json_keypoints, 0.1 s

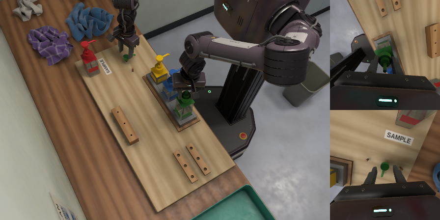R 452 -269 95, 11 0 -99, 35 -94 4, 46. L 376 105 199, 0 -1 -100, 89 -45 0, 36. Base. Camera 770 558 1168, -26 -40 -88, -86 50 3
{"right": {"points": [437.9, -269.0, 213.8, 440.2, -237.7, 93.4, 463.1, -299.8, 95.9]}, "left": {"points": [376.7, 106.1, 318.5, 401.2, 92.6, 198.6, 351.4, 117.8, 198.5]}, "base": [0.0, 0.0, 0.000]}

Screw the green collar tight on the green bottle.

{"right": {"points": [437.9, -269.1, 214.2, 440.2, -237.8, 93.7, 463.2, -299.9, 96.2]}, "left": {"points": [377.4, 105.8, 319.0, 403.4, 84.8, 199.0, 350.2, 125.4, 199.1]}, "base": [-0.1, 0.1, 0.000]}
